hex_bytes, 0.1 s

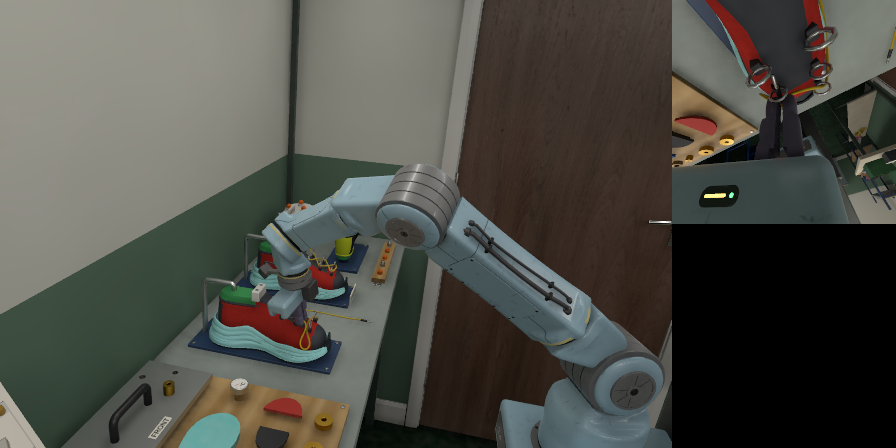R -39 524 890, 16 98 15, 44 -21 88, 4. Camera 630, 2 33 94, 100 -7 0

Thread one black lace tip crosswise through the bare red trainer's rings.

8047FE8087F6833776BB1
